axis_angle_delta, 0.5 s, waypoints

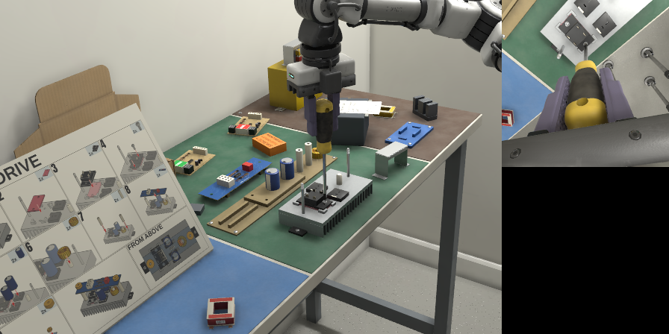R 606 212 203, 0 0 -100, -11 -99 0, 31. Base. Camera -306 831 697, 79 -41 -46, -49 -87 -7

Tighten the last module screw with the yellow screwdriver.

position: -0.1 0.3 0.0; rotation: 0.00 0.00 1.00 61.2; gripper: 2.2
base: 0.0 0.0 0.0
